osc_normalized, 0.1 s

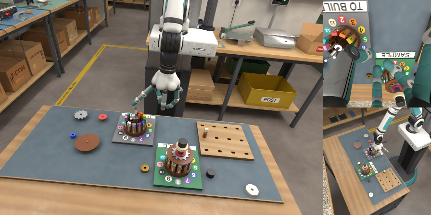R 456 -13 167, 0 -1 -100, 81 59 0, 23, tips 0 -20 147, 113 -37 129, 12 16 147, -11 16 147, -112 -37 129. Base. Camera 1102 -19 639, -80 0 -60, -6 99 8

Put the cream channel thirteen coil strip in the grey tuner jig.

[0.009, 0.147, -0.048, 0.000, 0.003, -0.114, 0.71, 0.000, 0.000, 0.000, 0.000, 0.000, 0.000, 0.000, 0.000, 0.000, 0.000, 0.000, 0.000, 0.000, 0.000, 0.000, 0.000, 0.000, 0.000]
